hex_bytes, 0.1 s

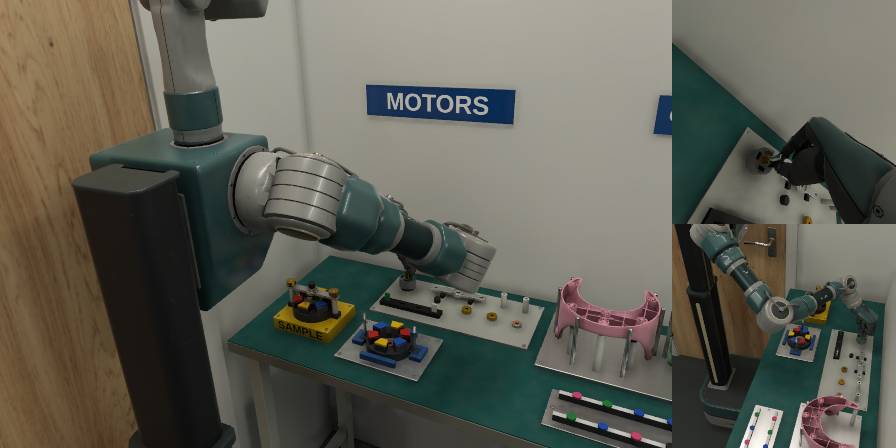R 147 677 1224, 20 97 -10, 55 -3 84, 0, tips 14 40 124, 17 51 126, 6 43 74, -10 40 66, -21 39 59. Base. Camera 737, -3 41 91, 100 7 0

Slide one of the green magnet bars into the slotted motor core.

8087FF824800800800FFF7FF81D7F87F67E97F0800800800800800800800800800800800800
